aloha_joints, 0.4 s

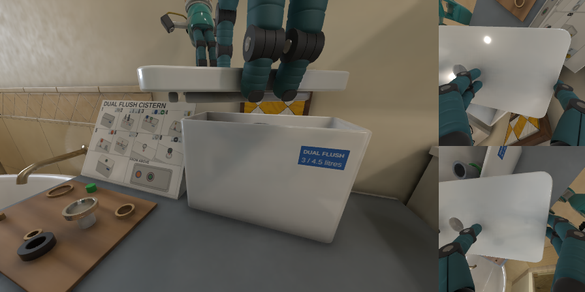R joints 120 33 -75 106 -77 82 64, 349 82 1098, 17 10 -98, -80 -57 -20, 106, tips 0 -61 145, 12 62 146, -12 62 146. L joints 113 57 -94 66 124 -95 -112, 531 218 1099, -16 -14 -98, 79 58 -21, 119, tips 0 76 141, 12 -60 147, -12 -60 147. Torso joints 480. Base. Head 23 20. Camera 194 38 1075, 87 37 -34, 39 -92 0
[1.977, 0.992, -1.639, 1.159, 2.172, -1.650, -1.956, 0.94, 0.000, 0.076, 0.141, 0.012, -0.060, 0.147, -0.012, -0.060, 0.147, 2.095, 0.575, -1.305, 1.850, -1.343, 1.432, 1.118, 0.84, 0.000, -0.061, 0.145, 0.012, 0.062, 0.146, -0.012, 0.062, 0.146, 0.480, 0.000, 0.000, 0.000, 0.400, 0.349]

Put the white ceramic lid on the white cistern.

[1.986, 0.985, -1.633, 1.194, 2.195, -1.652, -1.934, 0.82, 0.000, 0.025, 0.143, 0.012, -0.059, 0.147, -0.012, -0.059, 0.147, 2.095, 0.578, -1.302, 1.823, -1.369, 1.419, 1.105, 0.72, 0.000, -0.062, 0.146, 0.012, 0.017, 0.144, -0.012, 0.016, 0.144, 0.480, -0.005, 0.015, 0.080, 0.400, 0.349]
